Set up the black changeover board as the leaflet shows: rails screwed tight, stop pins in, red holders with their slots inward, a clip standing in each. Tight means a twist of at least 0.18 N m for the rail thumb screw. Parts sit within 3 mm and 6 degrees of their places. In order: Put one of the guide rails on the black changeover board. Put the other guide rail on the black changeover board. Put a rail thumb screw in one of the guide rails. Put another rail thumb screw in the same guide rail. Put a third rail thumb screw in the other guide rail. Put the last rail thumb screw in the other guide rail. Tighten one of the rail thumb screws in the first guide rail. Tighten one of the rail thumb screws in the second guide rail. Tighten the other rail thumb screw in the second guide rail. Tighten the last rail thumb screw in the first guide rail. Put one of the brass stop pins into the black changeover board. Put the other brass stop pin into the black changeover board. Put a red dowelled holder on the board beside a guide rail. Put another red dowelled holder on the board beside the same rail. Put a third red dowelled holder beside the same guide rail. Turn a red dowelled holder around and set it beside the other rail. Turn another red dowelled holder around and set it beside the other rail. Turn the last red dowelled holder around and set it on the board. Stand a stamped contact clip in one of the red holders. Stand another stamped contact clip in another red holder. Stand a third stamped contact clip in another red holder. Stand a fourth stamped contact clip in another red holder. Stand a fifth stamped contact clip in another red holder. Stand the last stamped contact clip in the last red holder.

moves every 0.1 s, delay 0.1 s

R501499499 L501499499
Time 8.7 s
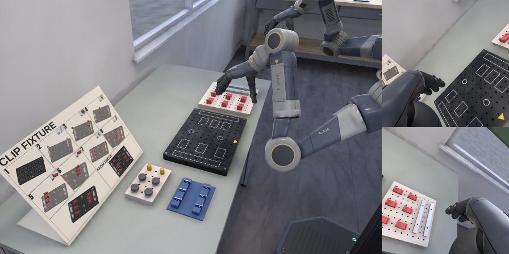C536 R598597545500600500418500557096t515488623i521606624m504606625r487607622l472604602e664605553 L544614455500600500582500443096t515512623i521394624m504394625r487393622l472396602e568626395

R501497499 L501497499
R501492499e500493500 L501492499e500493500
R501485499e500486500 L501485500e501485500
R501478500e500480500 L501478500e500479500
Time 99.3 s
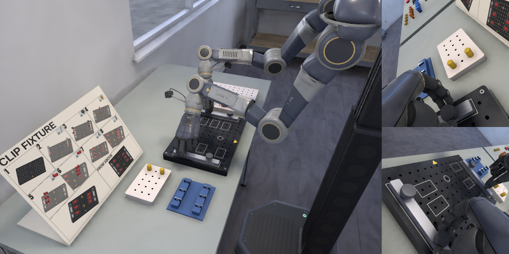C536 R525667516500600500508500400022t515528624i524565625m506564625r490540566l478539559e594618535 L498667446499600500525500597022t514472625i524436625m506435625r490460565l479461559e571626430

R502498499500499500500t501516495i499493497m500494497r500500497l501500497 Lt502484495i499506498m500506498r500500497l500500497
Rt502520493i499490497m500492497 Lt502479493i499509497m500509497l501500497
Rt502519494r500500497 L501499499r500500497
R501499499500503500500t502519494i499491498m500492497r500500497l501500498 L501499499500502500500t502480494i498511497m499509497r500500497l501499498
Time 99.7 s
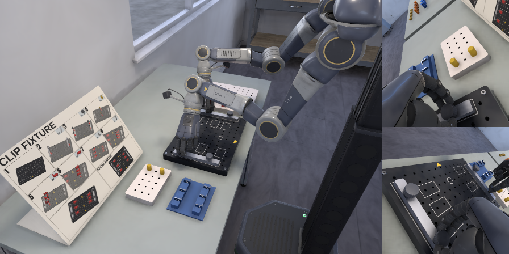C536 R525667516500600500509500400018t515530624i524564624m506563624r490540564l479539557e594618535 L498667446500600500524500597018t515470624i524436625m506437624r490460563l479461557e571626430

R501499499500516500500l501501498 L501499499500516500500l500500498
R501499499500531500500r500500497l500501498 L501499498500532500500t501483495i498509498m500507498r500500497l500500498
R501499499501544500500l500500498 L501499498500543500500t501487496i499506498m500504498r500500497l500500498
R501499499501551500500r500501497l500500498 L501500499500550500500l500499498
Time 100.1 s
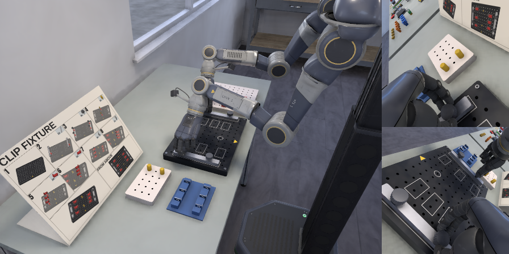C536 R525667516501600500467500406018t514530624i524563625m507563624r490540560l479540554e605624531 L498667446500600500562500578018t515470624i524437625m506437625r491460559l479460554e580630423

R501499499500553500500 L500500499500553500500m500504498r500499498l500499498
R500499500501552500500 L500499499500552500500t500485496i499507498m500505498l500499498
R500499500501549501500t504519494m499492497r500501498l500501499 L500499499500549500500t500483495i499508498m500506498
R500499500501545501500 L500499499501546501500i498509498m500507498r499499499l500499499
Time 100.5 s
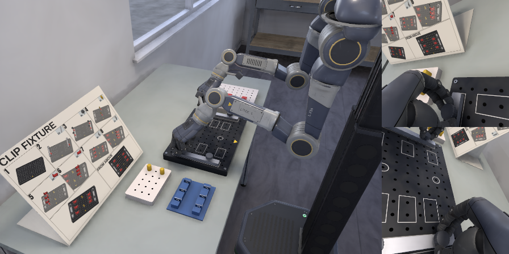C536 R525667516501600500414501449018t514530624i524563625m507563624r490541558l479540552e618630523 L498667446501600499598499521018t515470624i524436625m506437624r491459557l478459552e592632417

R500499500501543500500e517504484 L500499500501544501500
R500499500501543500500 L499499500500543501500t500484495r499499499
R500499500501544500500i498491497r500501499l500501499e503501487 L499499500500544500500t500486495i499508497m500506497r500498499
R500499500500546500500e494499485 L499499500501546500500t499487496i499507498m500505498
